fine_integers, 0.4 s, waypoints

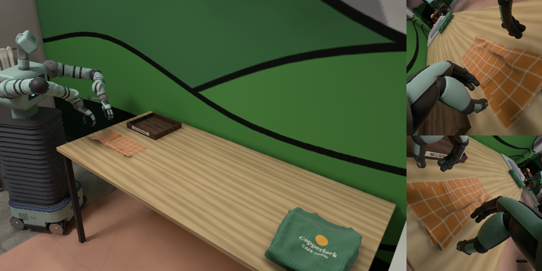R 487 -87 117, 1 0 -100, 97 -24 1, 50, tips 12 8 104, 18 70 105, 3 71 105. L 563 27 117, 1 0 -100, -81 58 -1, 28, tips 13 -20 104, 17 -61 105, 3 -62 105. Base. Camera 1456 -1869 1020, -11 88 -45, 99 14 3
48730,-8738,11705,24629,19360,68,4953,1215,829,10447,1778,7022,10543,345,7061,10497,56282,2685,11716,-14343,27878,-55,2820,1298,-2049,10376,1747,-6082,10507,312,-6176,10502,0,0,0

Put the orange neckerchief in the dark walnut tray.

48652,-7167,4688,24005,19808,334,5005,1229,790,10448,1774,7044,10543,349,7083,10500,56543,3081,4543,-13890,28169,-187,3401,1231,-1591,10463,1749,-6245,10558,310,-6297,10569,1,2,0
